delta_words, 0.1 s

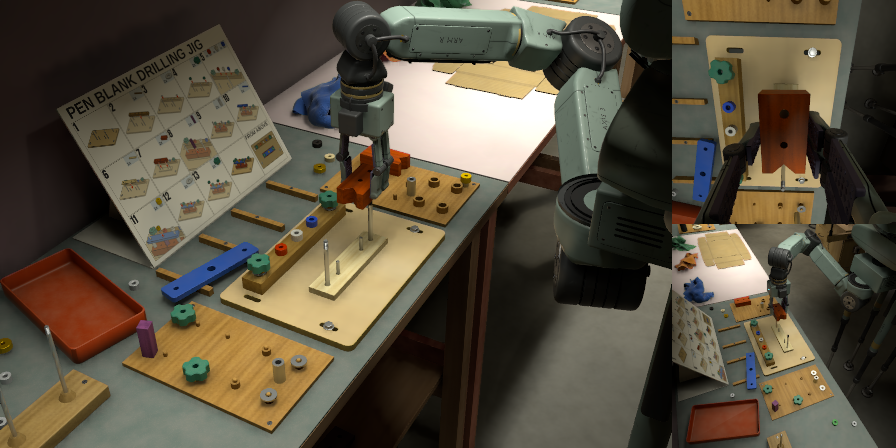R 23 665 1115, 0 100 1, 87 1 -49, 46. Base. Camera 1668, -2 56 83, 100 3 0

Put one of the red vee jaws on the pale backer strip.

R down 8 near 3 cw 1 close 9 B500500500
